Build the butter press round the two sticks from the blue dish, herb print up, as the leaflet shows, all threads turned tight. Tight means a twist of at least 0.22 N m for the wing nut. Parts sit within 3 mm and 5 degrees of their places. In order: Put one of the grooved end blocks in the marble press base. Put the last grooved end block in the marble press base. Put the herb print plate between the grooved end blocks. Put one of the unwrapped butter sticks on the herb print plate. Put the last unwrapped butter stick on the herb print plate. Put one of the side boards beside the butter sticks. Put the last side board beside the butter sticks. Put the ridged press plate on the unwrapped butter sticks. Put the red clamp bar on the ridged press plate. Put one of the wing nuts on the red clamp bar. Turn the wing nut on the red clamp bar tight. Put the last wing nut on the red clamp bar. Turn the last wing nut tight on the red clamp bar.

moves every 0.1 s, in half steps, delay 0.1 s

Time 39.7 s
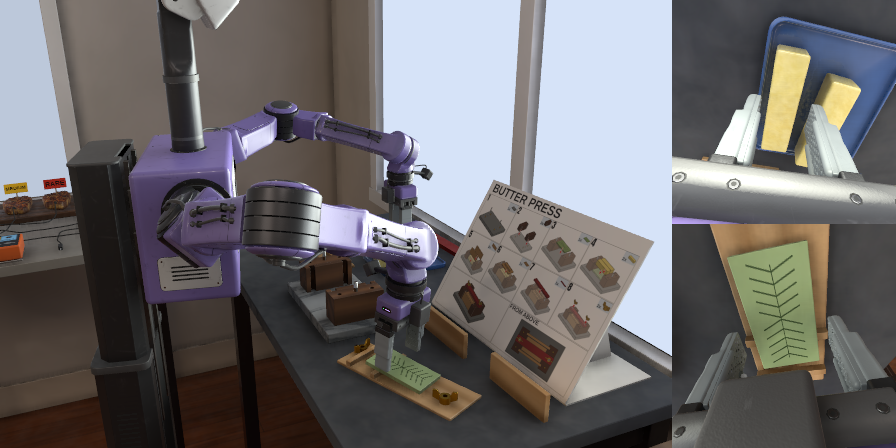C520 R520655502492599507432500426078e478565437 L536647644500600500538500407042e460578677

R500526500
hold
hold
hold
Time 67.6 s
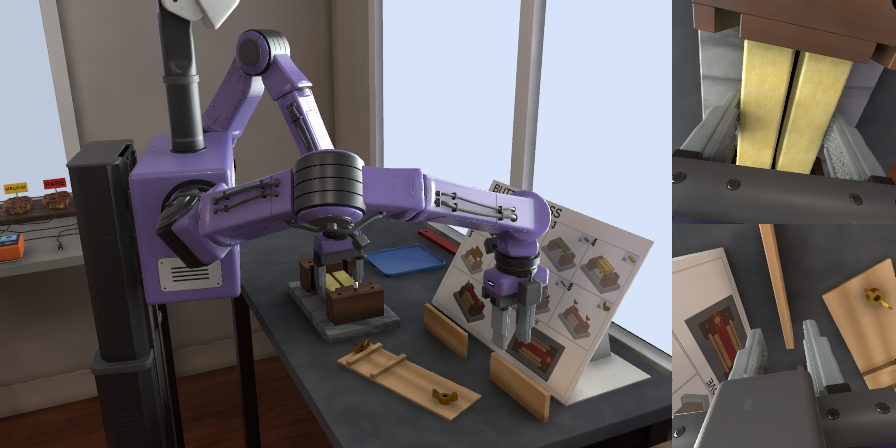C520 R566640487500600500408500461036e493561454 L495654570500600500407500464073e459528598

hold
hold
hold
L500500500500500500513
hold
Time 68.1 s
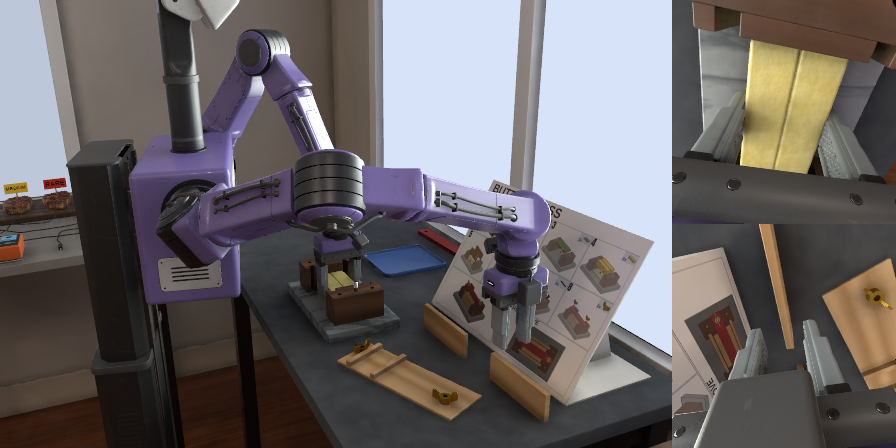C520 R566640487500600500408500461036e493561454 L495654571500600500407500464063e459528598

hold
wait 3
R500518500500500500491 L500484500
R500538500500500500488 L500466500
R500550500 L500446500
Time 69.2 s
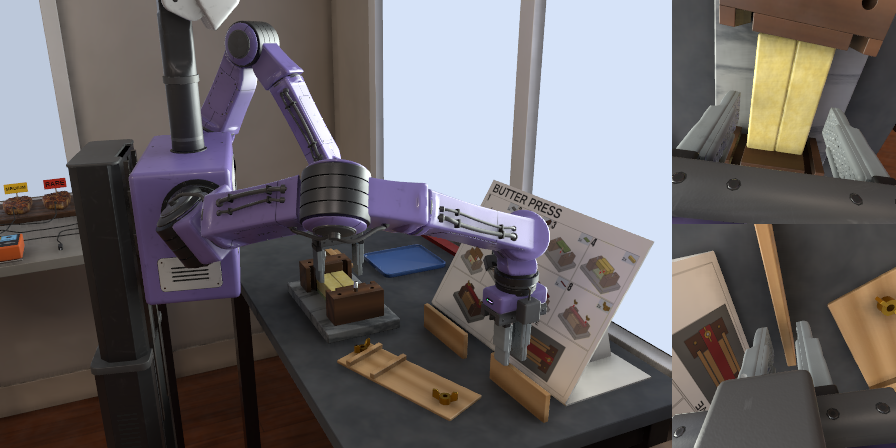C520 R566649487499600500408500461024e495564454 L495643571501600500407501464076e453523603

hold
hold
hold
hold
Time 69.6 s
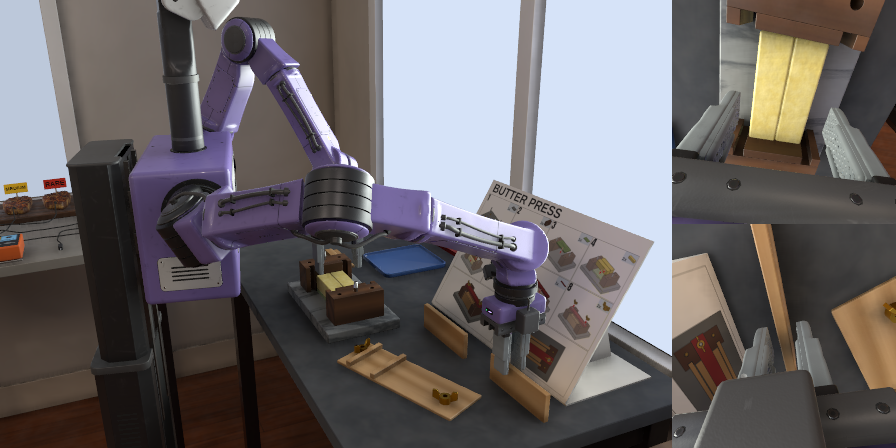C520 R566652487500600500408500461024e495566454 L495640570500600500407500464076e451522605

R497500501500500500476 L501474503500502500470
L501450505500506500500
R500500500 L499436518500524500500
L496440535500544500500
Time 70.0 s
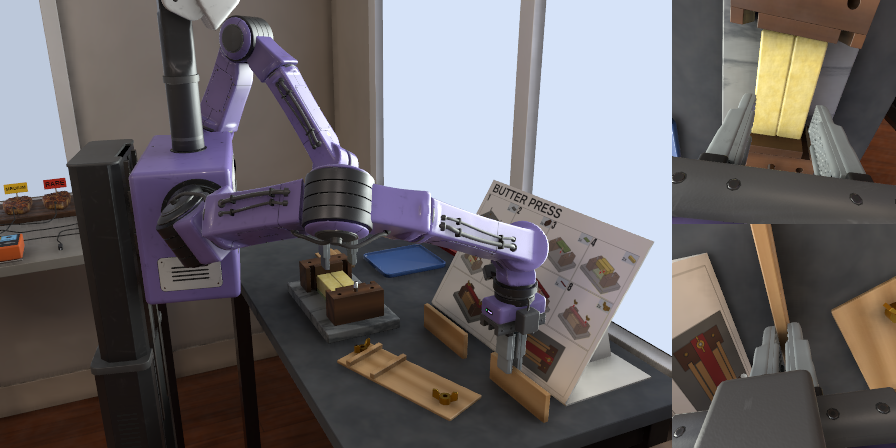C520 R566653487500600500408500461009e495566454 L495636571500600500406500465046e449521606

L495464551500564500500
R500496500 L499490560500576500500e505504589
R500474500 L499510564500582500500e515514591
R498446503 L498516566500584500500e517518592
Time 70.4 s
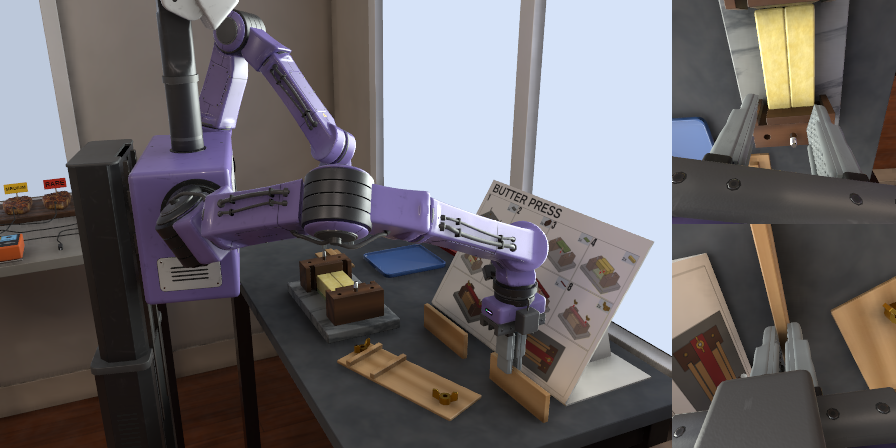C520 R566652487500600500408500461009e495566454 L495629578501600500400501497046e446519619

R486410515 L495516567500584500500e514522590
R468390534 L495514567500584500500e510526588
R441398560 L495516567502586501500e506530587
R418424586 L495516567503586499500e501536587
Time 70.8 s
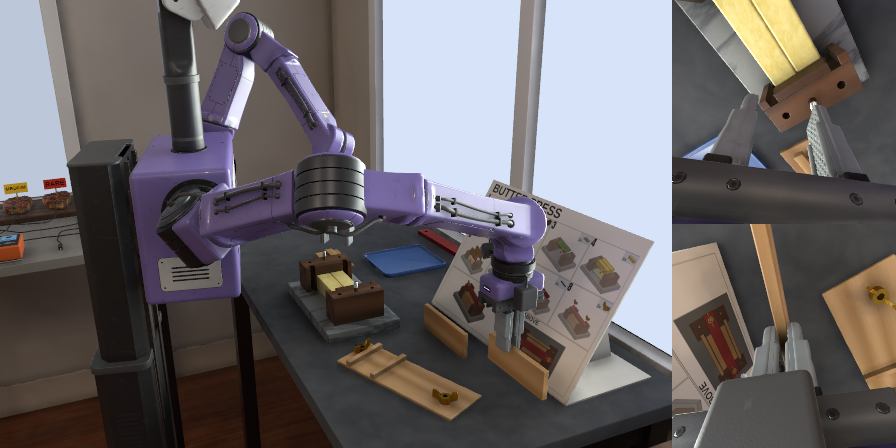C520 R564640489500600500408500461009e492560453 L494632589500600499411501545046e448522635

R401452604500502500500 L498516566501586498500
R394468611 L498516566500584500500
R389476615 L498516566500584500500e487550588
R389480615 L496516565502584501500e484554586
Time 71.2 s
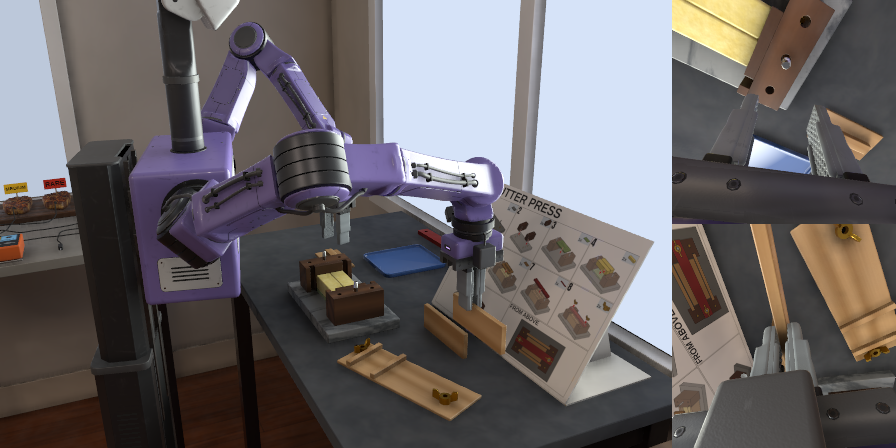C520 R549630505501600500408501462009e487553452 L494634600500600499444501583046e448529650

R388482617499502502500 L496516565503584499500e478558583
R388482617 L496516565501584498500
R388482617 L496516565500586500500
R389482615 L496516565500586500500
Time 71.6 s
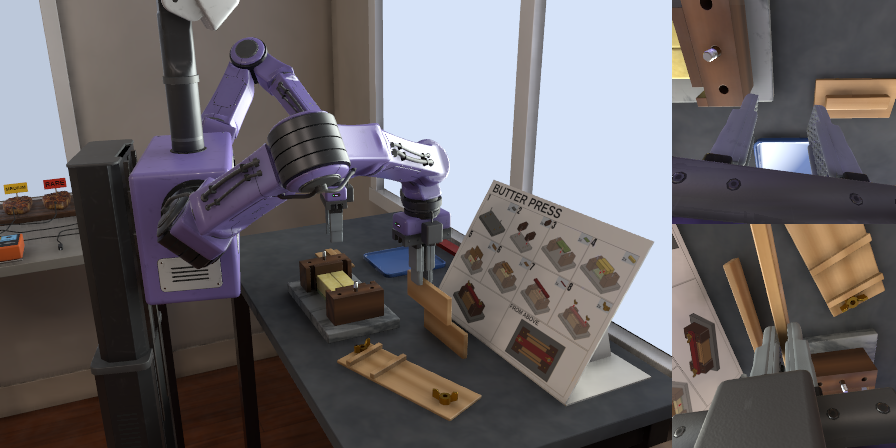C520 R531626524501600499407500463009e487548457 L493637611500600499490501599046e444539665

R389482615502502501500e512466566 L495516567502586501500e461570565
R389482615 L498516566503584499500e458574561
R388482617 L498516566503584499500
R388482617 L498516566501584498500
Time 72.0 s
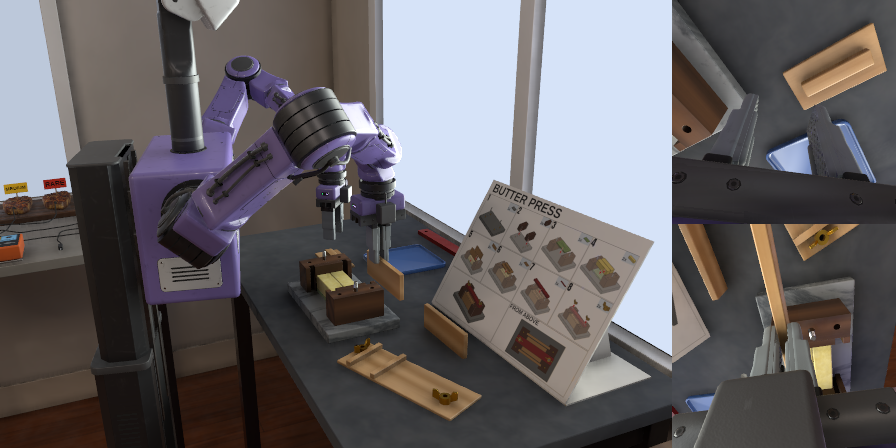C520 R512623544501600499407500464009e488542468 L493640623500600499540501592046e438551677

R386482616 L496514565500586500500e449604551
R390488614 L495514562500584500500e449628546
R404512598502502501500 L497516556502574501500e454626538
R425540579 L498518550503560499500
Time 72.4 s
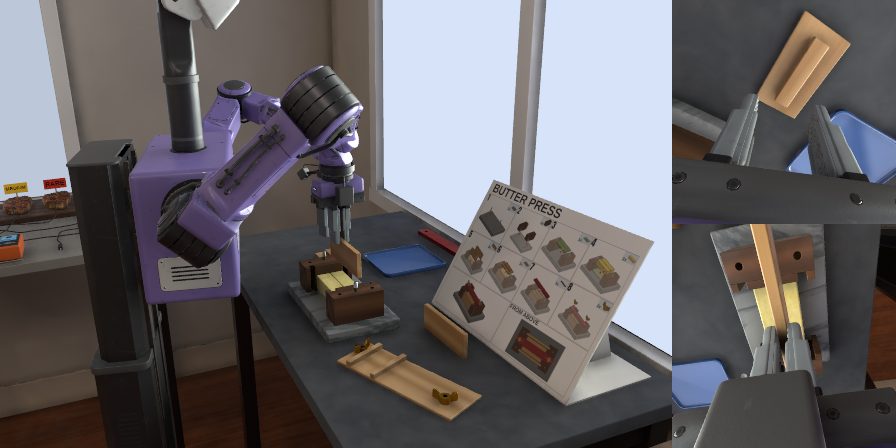C520 R494620563501600499407501464009e490537484 L492642634500600499579501561046e429568686

R453556547 L498528534503540499500
R478558522 L499536518502522501500
R492542505 L500530504
L500518500
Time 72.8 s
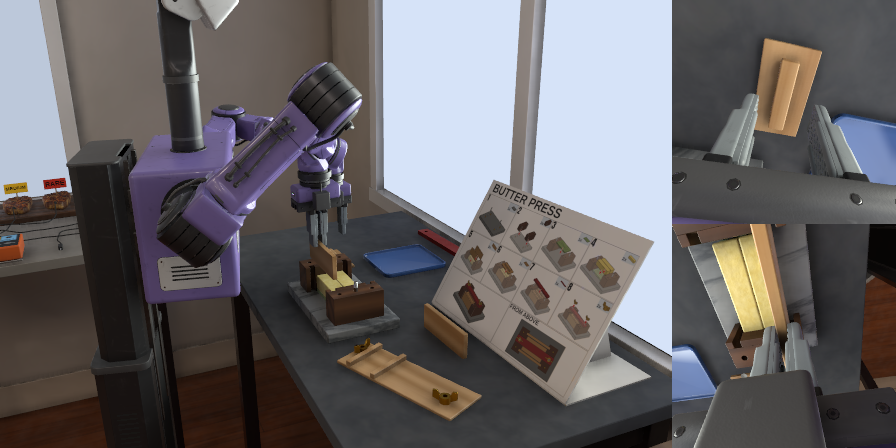C520 R484628573501600499406500465009e492539496 L492647640499600500593501537046e424581688

hold
hold
hold
hold
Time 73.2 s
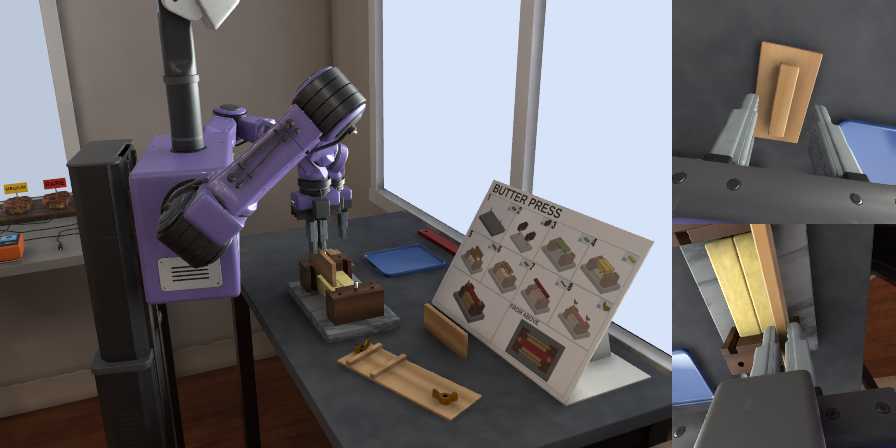C520 R484630573500600500406500465009e493540497 L492649641499600500593501536046e424581688

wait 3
R498502499
R498506499
R498510499
R500512500
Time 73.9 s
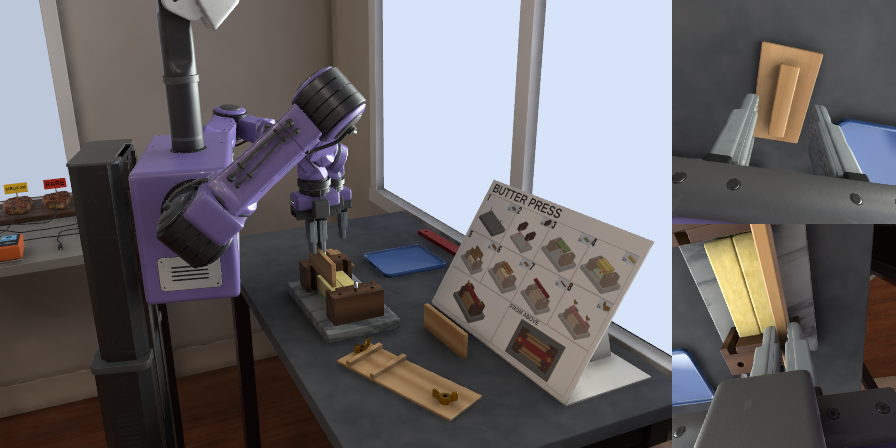C520 R484631573500600500406500465009e493540497 L491649640499600500593501536046e424581688

R500512500
R500510500
R500508500
hold
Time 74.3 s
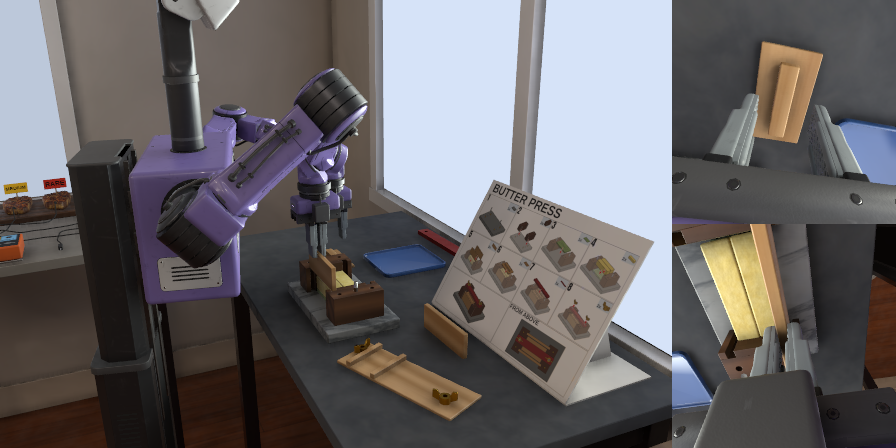C520 R484633573500600500406500465009e494541498 L492649640499600500593501536046e424581688

hold
hold
R500514500
R500532500
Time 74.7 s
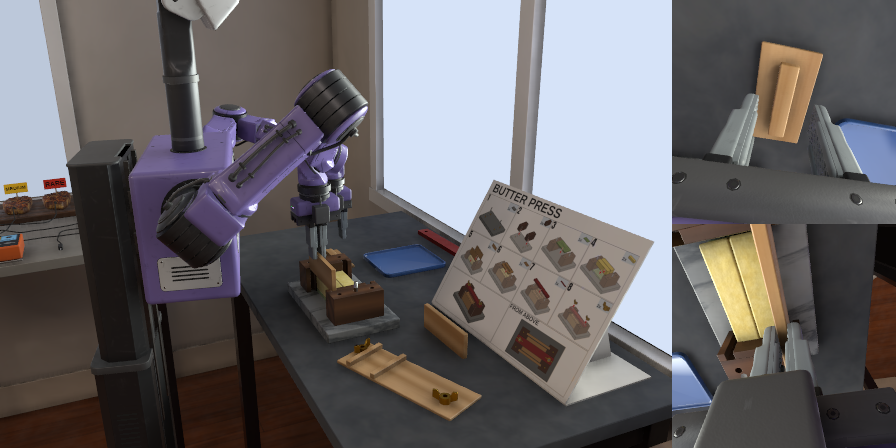C520 R484633573500600500406500465009e494541498 L492649640499600500593501536046e424581688

R500546500
R500552500e508516521
R500546500e508514519
R498540499e507512516
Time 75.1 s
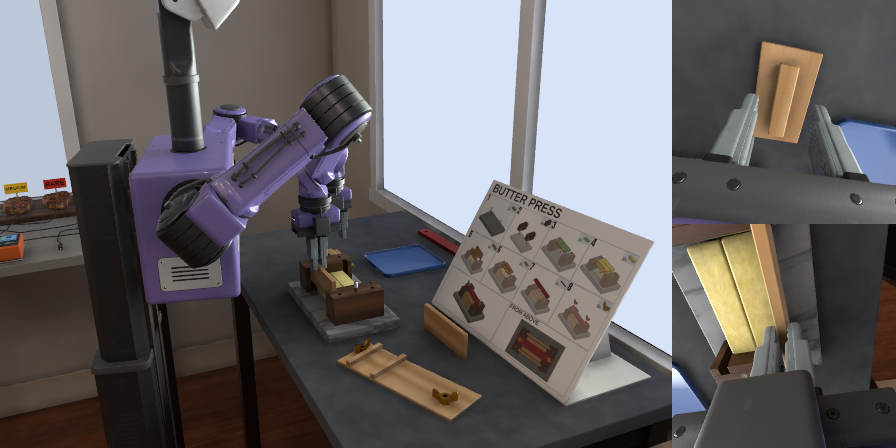C520 R484641573500600500406500465009e496543501 L492649640499600500593501536046e424581688

R498530499e506512513
R500524500e505510510
R500516500e503506507
R500508500e502502504
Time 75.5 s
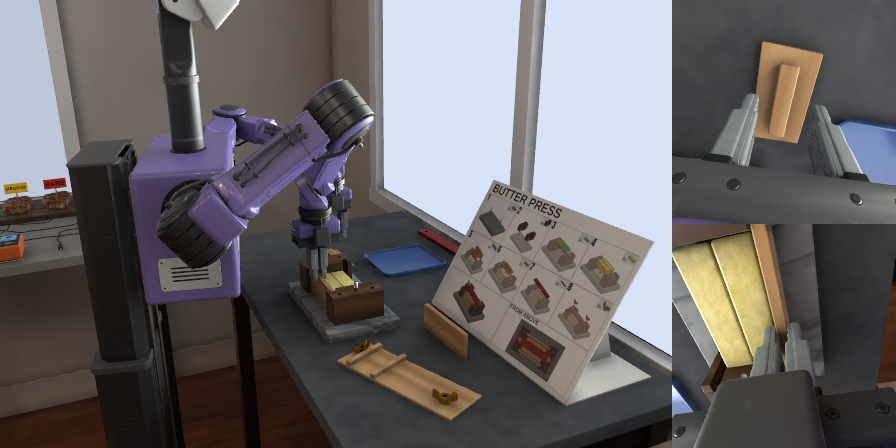C520 R484646573500600500406500465009e497545503 L492649640499600500593501536046e424581688

Re502500501
hold
L500500500
hold
R500500500499500502510
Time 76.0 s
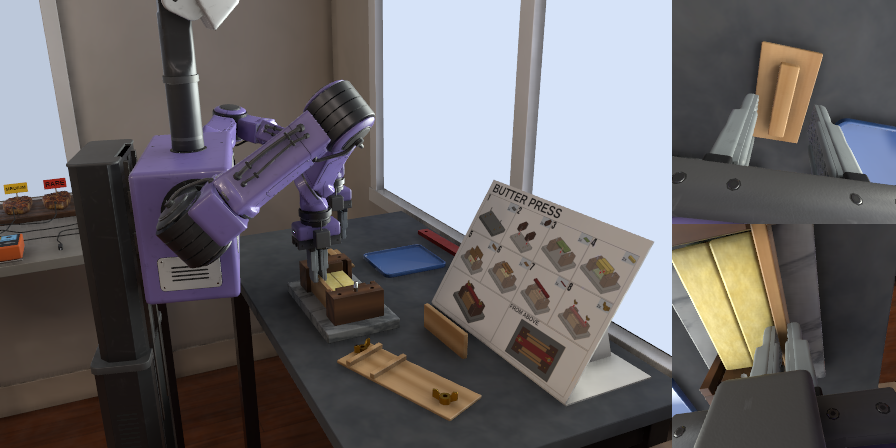C520 R484647573500600500406501465009e497546504 L492649640499600500593501536046e424581688

hold
hold
hold
R501488498
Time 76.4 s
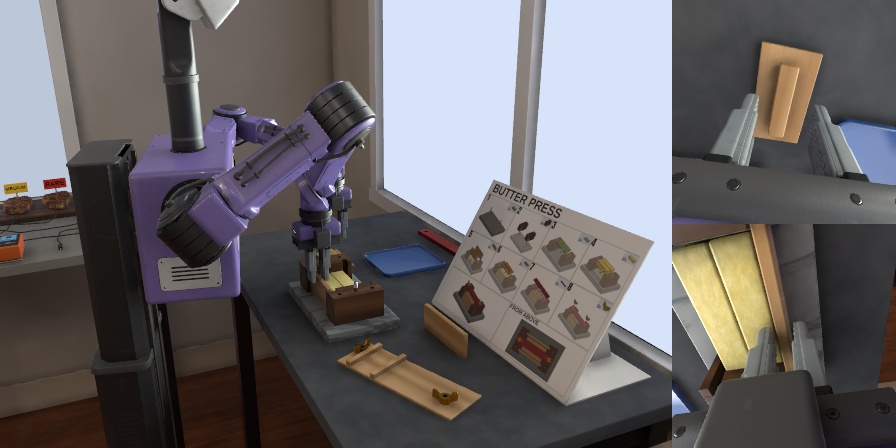C520 R484647573500600500406500465019e497546504 L492649641499600500593501536046e424581688

R501466498
R516442489
R542426474
R572432454500498500500
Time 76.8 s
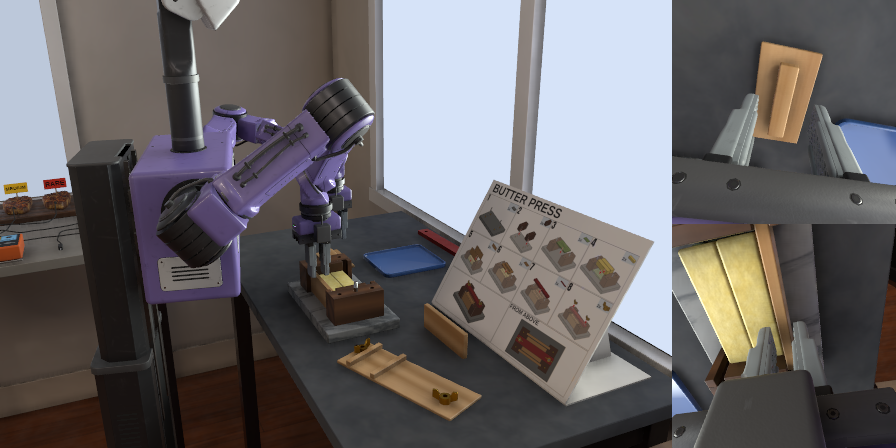C520 R484642573500600500406500465019e496544501 L492649641499600500593501536046e424581688

R601458437e491492418
R620482425500498500517
R629498421
R630502419498498499500
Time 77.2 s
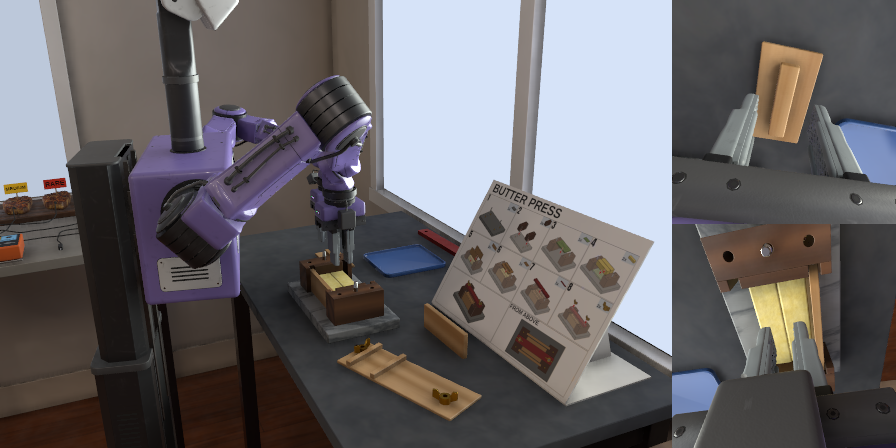C520 R499634563500600500407500464019e495543488 L491649640499600500593501536046e424581688

R630506419498498499500
R631506418
R631506418498498499500
R623506422
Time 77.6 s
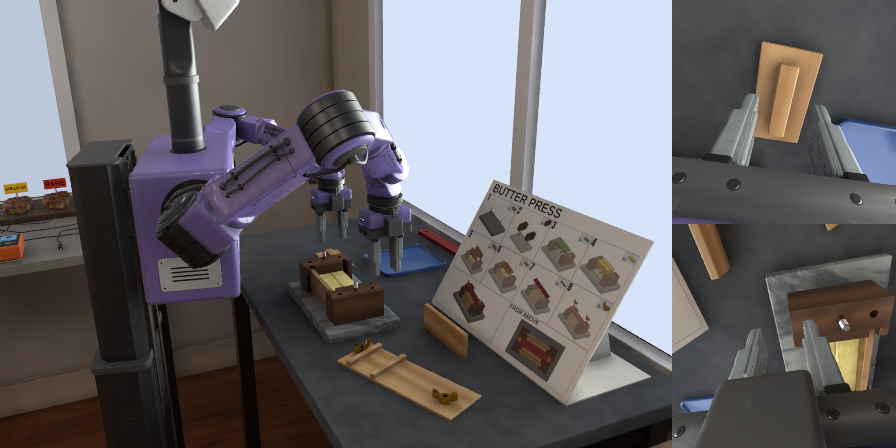C520 R521634550500600500407500463036e496546477 L492649640499600500593501536046e424581688

R611510431498498499500
R585518448
R552532468
R524534484
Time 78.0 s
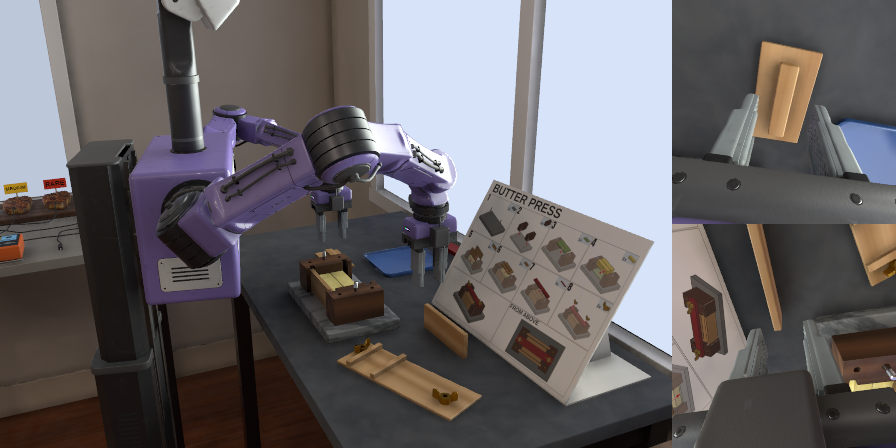C520 R540636538499600500408499462036e497551473 L492649640499600500593501536046e424581688

R508524495
hold
hold
hold
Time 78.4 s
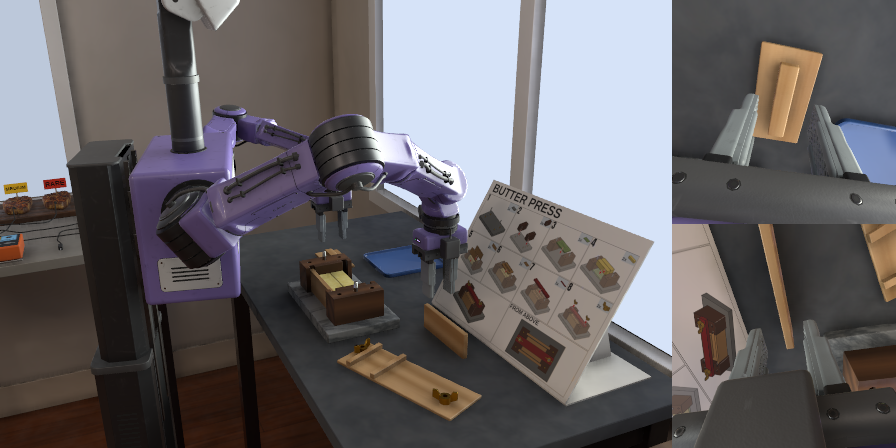C520 R543640536500600500408500462036e499553473 L492649640499600500593501536046e424581688

R500518500500500500491e504502505
R500536500500498500488e508510507
R500550500e512516507
R499552502
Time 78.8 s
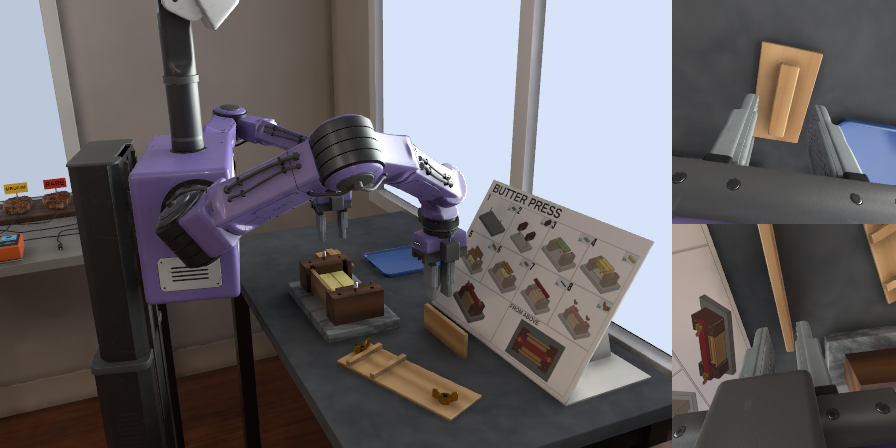C520 R543642536500600500408500462024e499554474 L492649640499600500593501536046e424581688

R499548502
R498542499
R500526500
hold
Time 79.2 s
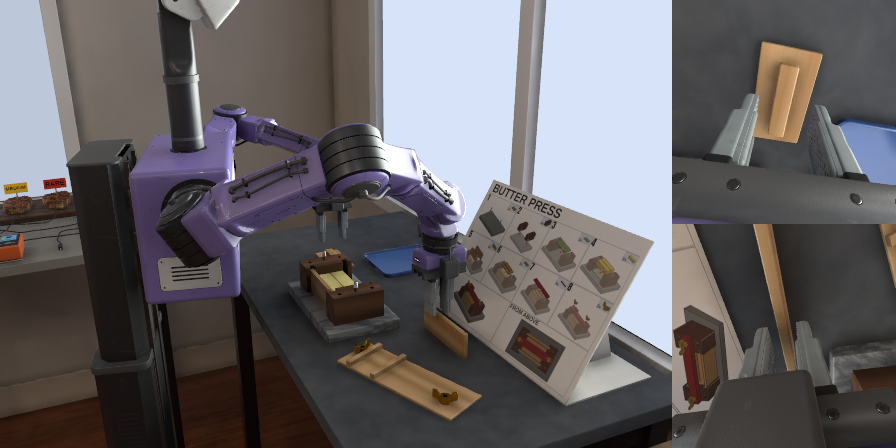C520 R543651537500600499408500461024e502557475 L492649641499600500593501536046e424581688

R500504500
hold
hold
hold
R500498500500500500476
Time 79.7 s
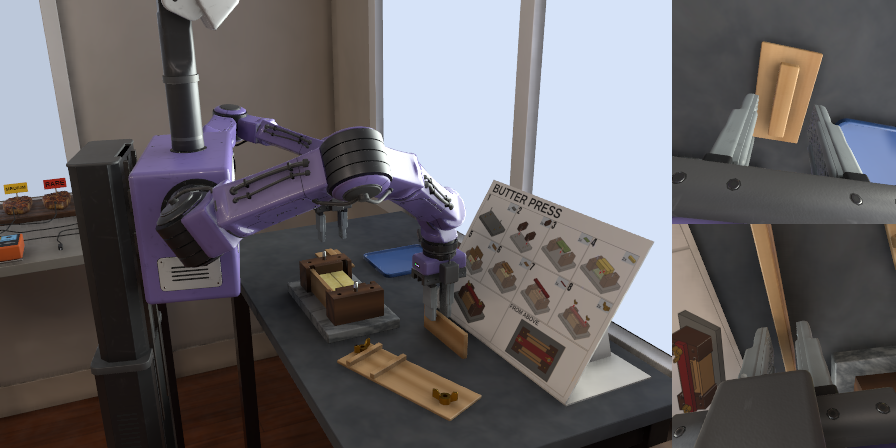C520 R543653537500600500408500461024e502558475 L492649641499600500593501536046e424581688

hold
hold
R500500500
R499496502
R495474504
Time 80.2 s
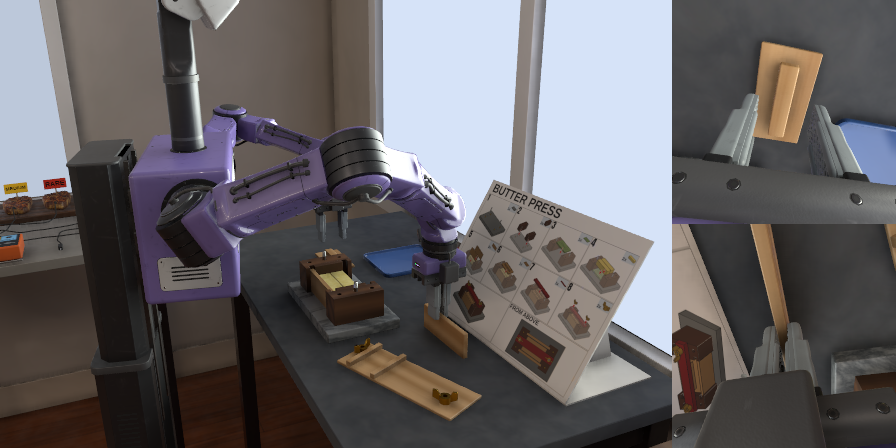C520 R543653537500600500408500461009e502558475 L492649640499600500593501536046e424581688

R487446513
R462428540500502500500
R433424569
R409426593500502500500
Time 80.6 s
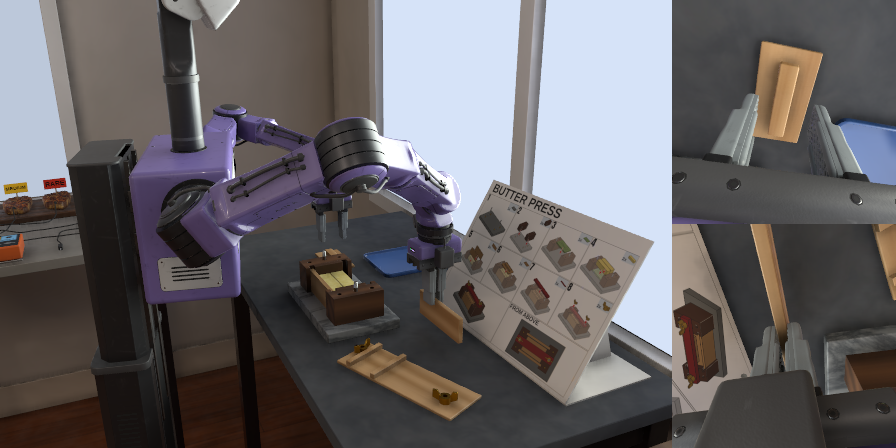C520 R540644540500600500408500462009e500555475 L492649640499600500593501536046e424581688

R401430604500502500500
R397432606
R396434608500502500500e480458568
R394434607502502501500e477460573
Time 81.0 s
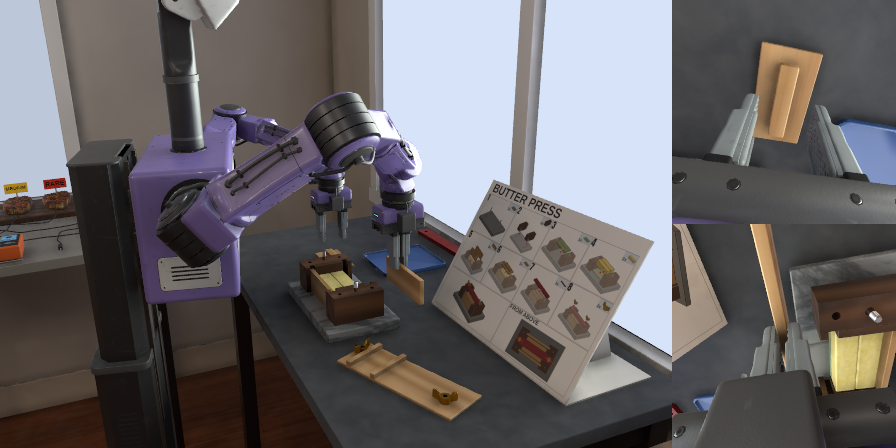C520 R523632558500600500407500463009e498547483 L492649641499600500593501536046e424581688

R397438606502504501500
R407466596
R424500580
R451532550
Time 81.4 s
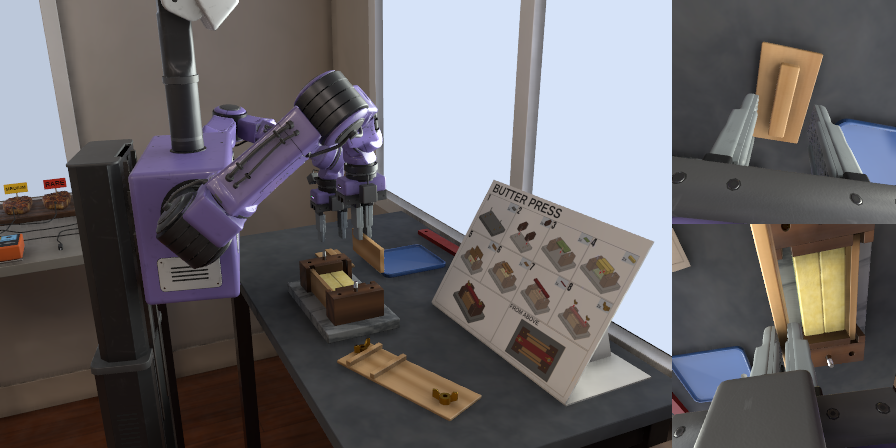C520 R506623575500600500407500464009e494541495 L491649641499600500593501536046e424581688

R477546526
R493538508
hold
hold
